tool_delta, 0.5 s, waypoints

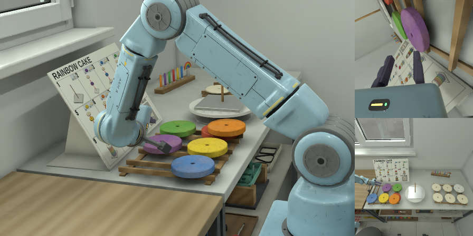R -106 498 1341, 32 47 82, -25 88 -40, 43. Base. Camera 570, -2 31 95, 100 5 0

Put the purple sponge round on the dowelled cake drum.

R487526495478519503500
